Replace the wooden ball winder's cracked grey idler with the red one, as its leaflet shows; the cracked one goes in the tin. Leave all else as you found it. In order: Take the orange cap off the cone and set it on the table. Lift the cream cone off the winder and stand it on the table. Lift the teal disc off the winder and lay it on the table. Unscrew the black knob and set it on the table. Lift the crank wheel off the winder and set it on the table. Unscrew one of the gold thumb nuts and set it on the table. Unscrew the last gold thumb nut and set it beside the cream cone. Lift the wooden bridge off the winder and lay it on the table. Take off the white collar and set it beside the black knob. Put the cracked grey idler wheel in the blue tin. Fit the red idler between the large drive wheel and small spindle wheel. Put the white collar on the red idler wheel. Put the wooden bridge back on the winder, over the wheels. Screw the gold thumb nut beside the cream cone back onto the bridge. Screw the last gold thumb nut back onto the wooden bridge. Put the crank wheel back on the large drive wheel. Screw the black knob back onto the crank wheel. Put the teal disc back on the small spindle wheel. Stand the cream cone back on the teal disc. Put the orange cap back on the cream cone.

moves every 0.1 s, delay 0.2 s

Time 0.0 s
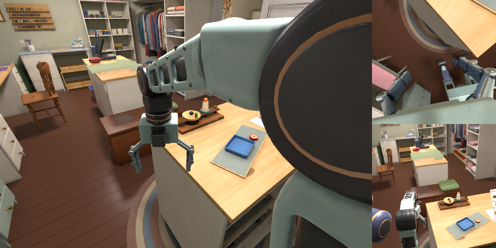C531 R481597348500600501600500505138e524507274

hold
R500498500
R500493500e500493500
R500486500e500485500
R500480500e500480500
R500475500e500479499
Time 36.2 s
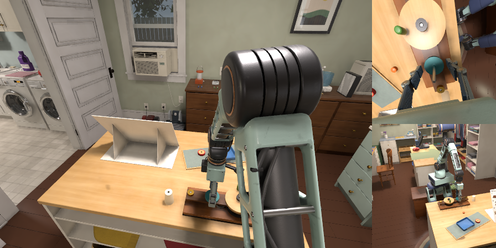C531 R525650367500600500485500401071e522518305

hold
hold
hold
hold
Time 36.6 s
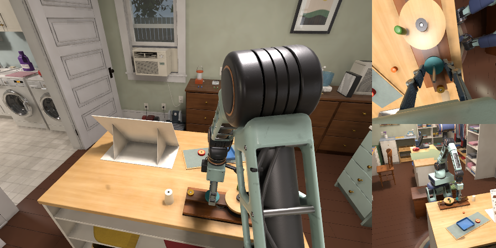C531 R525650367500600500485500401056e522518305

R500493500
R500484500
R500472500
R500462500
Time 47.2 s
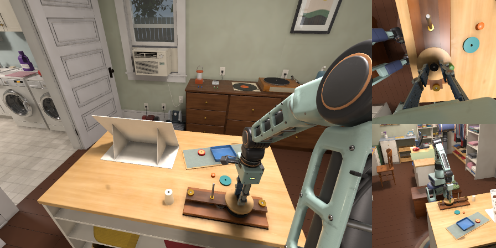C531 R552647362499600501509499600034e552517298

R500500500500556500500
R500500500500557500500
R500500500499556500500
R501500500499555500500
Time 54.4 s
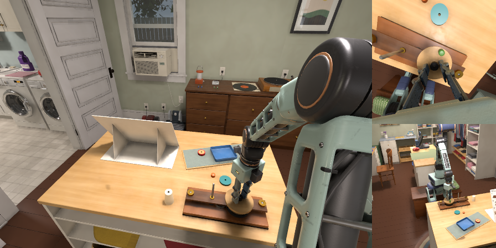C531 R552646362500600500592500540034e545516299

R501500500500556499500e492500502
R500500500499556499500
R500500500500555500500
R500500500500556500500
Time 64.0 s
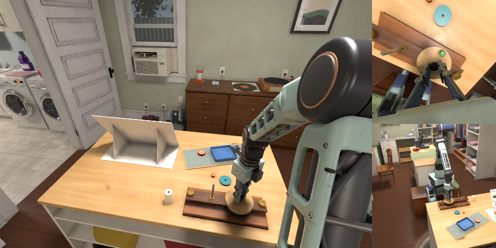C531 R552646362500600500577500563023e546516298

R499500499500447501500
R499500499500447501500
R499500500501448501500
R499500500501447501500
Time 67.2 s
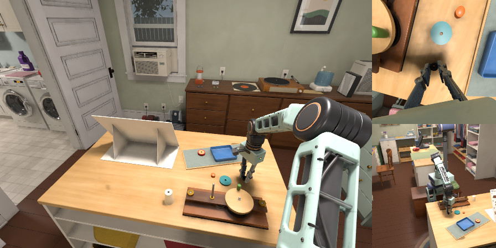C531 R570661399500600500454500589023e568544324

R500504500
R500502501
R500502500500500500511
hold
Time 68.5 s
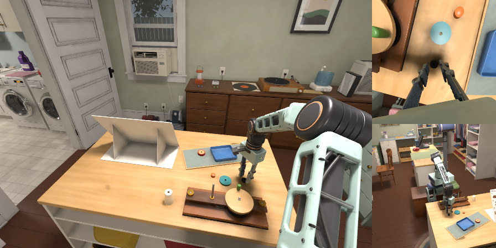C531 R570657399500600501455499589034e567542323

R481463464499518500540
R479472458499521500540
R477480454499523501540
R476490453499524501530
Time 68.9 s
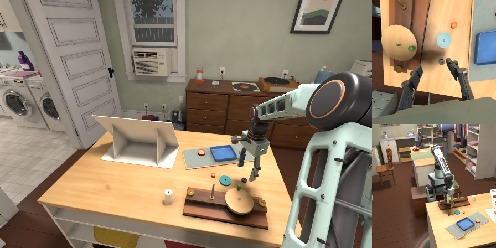C531 R563637386500600501476499597089e558523306

R478498455499522500500
R483509466498517500500
R489516479498510501500
R495515492499504501500
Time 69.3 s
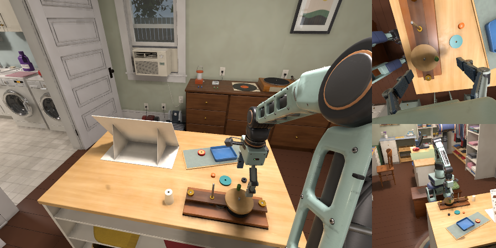C531 R555633368500600501506498600126e550514294

R499510497
R500506499
R500504500
R500502501
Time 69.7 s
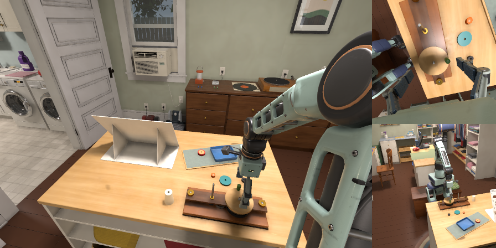C531 R552639362500600501516499599126e549514294

hold
hold
hold
hold
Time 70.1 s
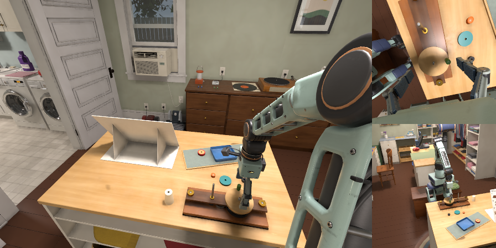C531 R552640362500600500516500599126e549514294

R500506499
R501512498
R501519499
R501521500
R500518500
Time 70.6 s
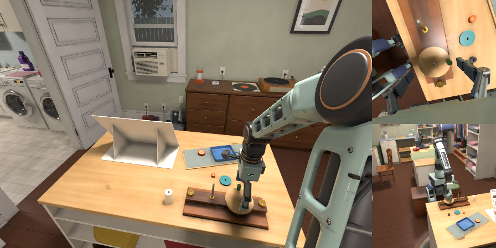C531 R552644362499600500516500599126e550515296

R500512500
R500508499e505504504
R500505500
R500503500
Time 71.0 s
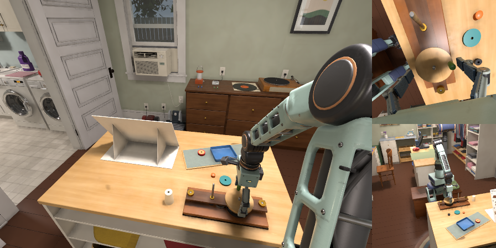C531 R552651362500600500515500599126e552518300

hold
R500501500
R500500500500500500471
R500500500
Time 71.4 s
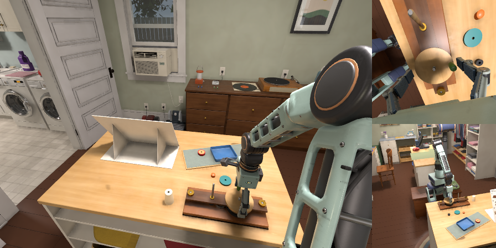C531 R552652362500600500516500599126e553519301

hold
hold
hold
hold
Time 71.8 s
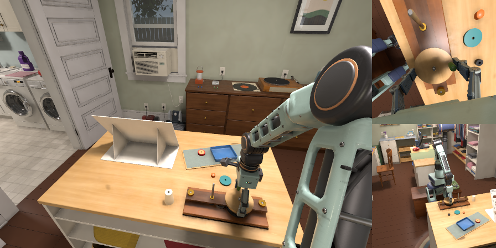C531 R552652362500600501516500599109e553519301

hold
hold
R500495500
R500488500
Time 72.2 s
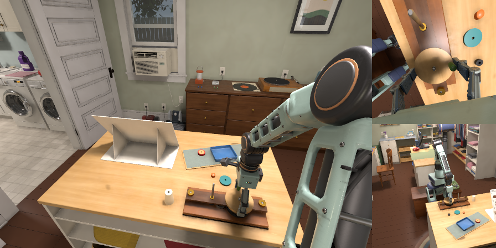C531 R552652362500600501516500599109e553519301

R500478500
R501472501
R508474505
R517479511
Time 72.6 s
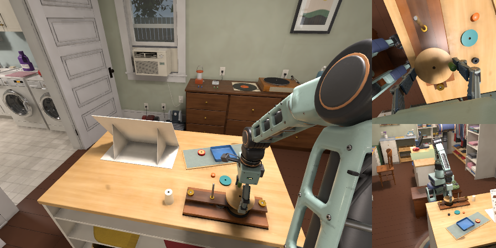C531 R552643362500600501516499599109e551515296

R530489520
R540500526
R544510528
R543516528
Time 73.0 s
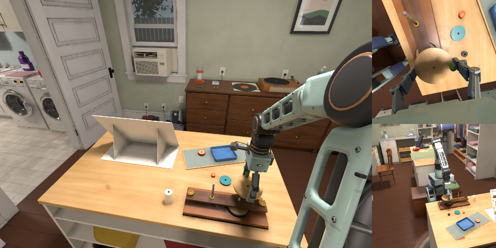C531 R564638370499600500515500599109e556518299

R542521527
R541525526
R537530524
R533534521
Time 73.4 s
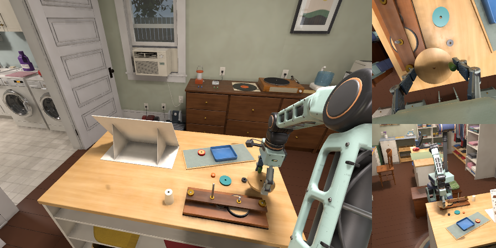C531 R583647382499600499516501599109e567530310

R523534515
R514533509
R506524504
R501515502
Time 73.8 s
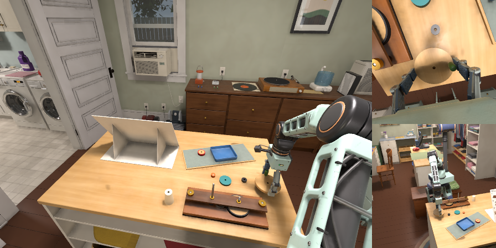C531 R593660388499600499516501599109e574540317

R499508500
R499506500
R500503500
R500503499499500500517
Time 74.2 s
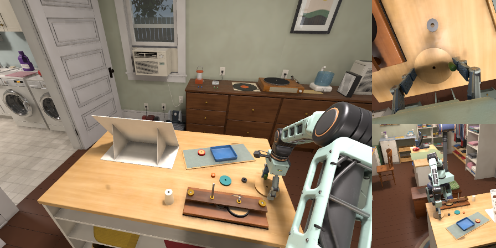C531 R594666389500600500516500599109e575545320

hold
hold
hold
hold
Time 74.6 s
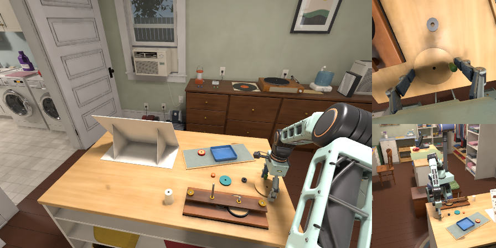C531 R594667389500600500516500599126e575545320

hold
R500492500
R500481500
R500468501
R499460500500503500460
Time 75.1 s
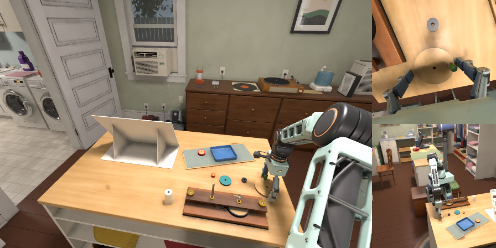C531 R594666389500600500516500599126e575545320

R498460497500515500460
R496465493500529500460
R493473490499542500460
R491481487499551500460
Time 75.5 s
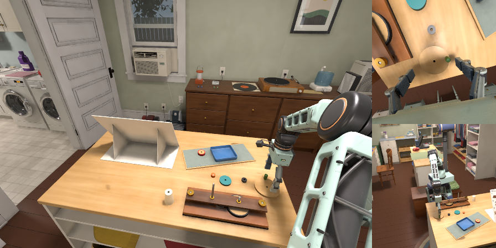C531 R594650388500600500525500597115e572537315

R491487487499555500460
R491489486499556500464
R491492486499555500500
R491494487499556500500
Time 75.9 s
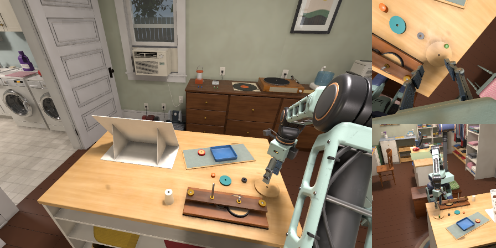C531 R590640383500600501584500554059e562528311

R491495487499556500500
R491496486499556500500
R491497486499555500500
R491497487499556500500
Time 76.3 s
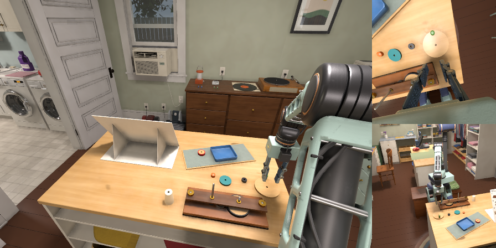C531 R585637376500600500593500462038e551522308

R492498487500556500500
R491499486500556500500
R491500486499556500500e487494494
R491501487499556500500e488495495
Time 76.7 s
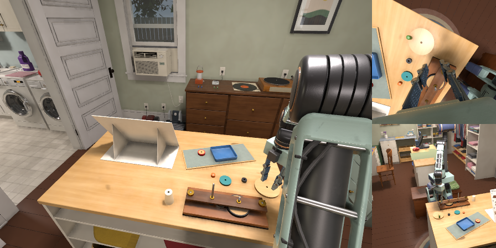C531 R582636371500600501542501409038e546520306

R491502486499556500500
R490503486499556500500
R491505487499555499500
R492506488499553499500
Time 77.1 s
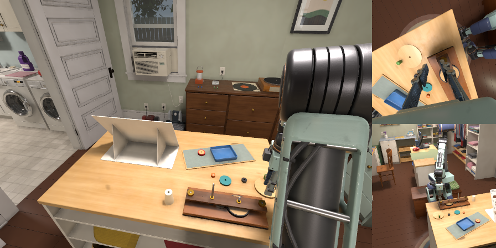C531 R578637365500600500458500409038e540517303

R493508490500543500500
R496510492500530500500
R498510495500516500500
R499508499
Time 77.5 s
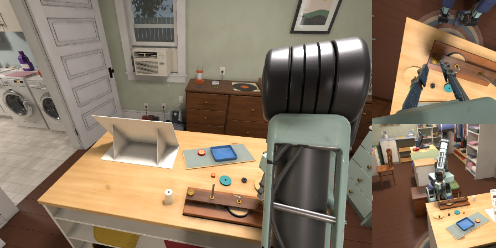C531 R574639360500600500407500463038e534516303

R500506500
R500504500
R500502500
hold
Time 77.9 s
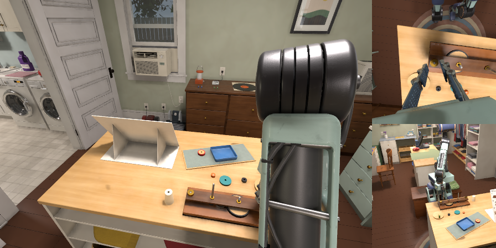C531 R574643359500600500403500477038e533517304

hold
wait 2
R499506499
R499511499
R499513499
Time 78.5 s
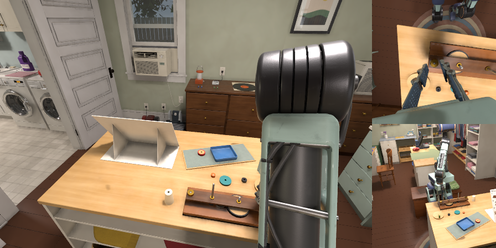C531 R574644359500600500403500477038e533518305

R500511500
R500508500
R500504500
R500503500
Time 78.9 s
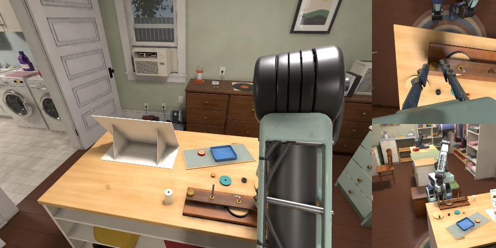C531 R573649358500600500403500477038e534520308

R500502500
hold
R500500500500501500476
hold
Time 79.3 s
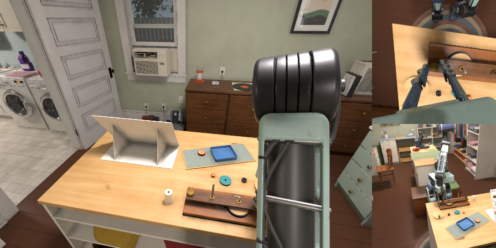C531 R573650358500600500403500477038e534520309

hold
hold
hold
hold
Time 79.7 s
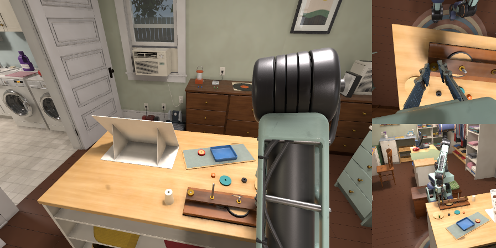C531 R573650358500600500403500477025e534520309

hold
hold
R500500500500494500500
R500500500500485500500
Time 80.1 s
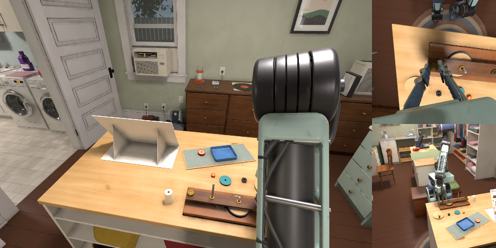C531 R573650358500600500403500477025e534520309

R500500500500469500500
R500500500500454500500
R499500500500447500500
R499500500500446500500
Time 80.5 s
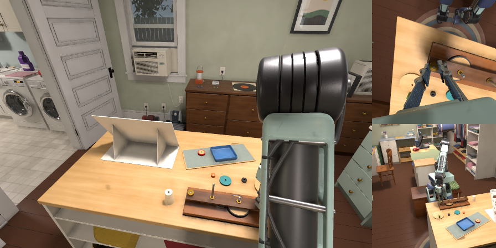C531 R573650358500600500411500454025e536520308

R499500500500446501500
R499500500500446501500
R499500500500447501500
R499500499500447501500
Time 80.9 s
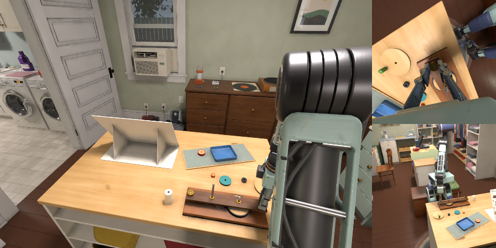C531 R574650358500600500473500404025e541518305

R499500499500446501500
R499500499500446501500
R498500499500446501500
R498500499500446501500
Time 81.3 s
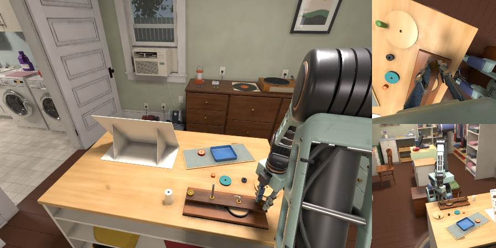C531 R574650358501600500560500420025e547518302

R498500499500447501500
R498500499500447501500
R498500499500446501500
R498500499500446501500
